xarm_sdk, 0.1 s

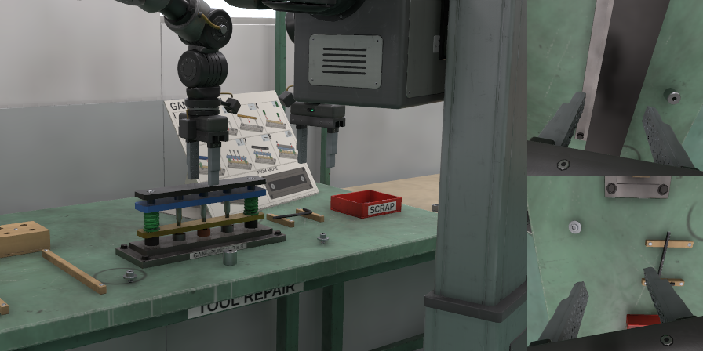R 346 -245 1019, 1 0 -100, 100 -7 0, 62. L 460 -11 1005, 0 0 -100, -95 31 0, 64. Base. Camera -500 1135 1293, 57 -80 -19, -81 -58 1
right.set_servo_cartesian([345.6, -244.6, 1019.0, 179.7, 0.0, 86.1])
right.set_gripper_position(482)
left.set_servo_cartesian([459.7, -11.3, 1005.4, 179.8, 0.2, -108.3])
left.set_gripper_position(492)
base.move(0.0, 0.0, 0.0)

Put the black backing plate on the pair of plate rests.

right.set_servo_cartesian([350.7, -249.8, 1027.9, 179.7, 0.0, 72.6])
left.set_servo_cartesian([460.7, -10.8, 985.2, 180.0, -0.1, -108.2])
